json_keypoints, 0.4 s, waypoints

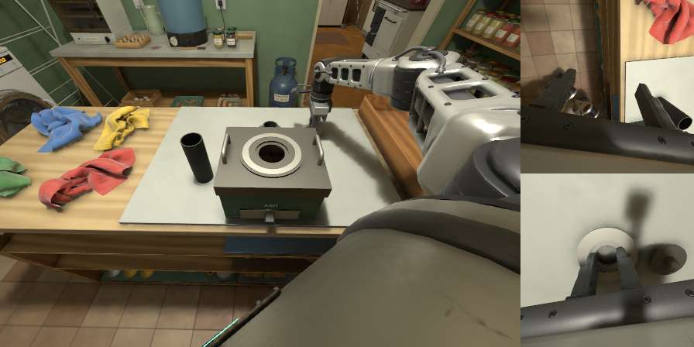R 488 -541 32, 0 0 -100, 80 -59 0, 25. L 407 241 289, 26 0 -97, 62 -77 16, 81. Base. Head -34 50. Camera 104 -43 472, 53 -36 -77, -56 -83 0
{"right": {"points": [488.1, -540.8, 152.1, 469.4, -527.1, 32.2, 506.0, -554.1, 32.0]}, "left": {"points": [376.5, 241.3, 405.1, 438.5, 202.6, 297.3, 375.7, 280.0, 280.8]}, "base": [0.0, 0.0, 0.000], "head": [-0.591, 0.871]}

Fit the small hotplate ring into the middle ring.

{"right": {"points": [488.2, -541.1, 166.0, 467.8, -526.0, 46.0, 508.0, -555.7, 45.9]}, "left": {"points": [376.3, 241.4, 405.1, 438.3, 202.8, 297.4, 375.5, 280.2, 280.8]}, "head": [-0.590, 0.871]}
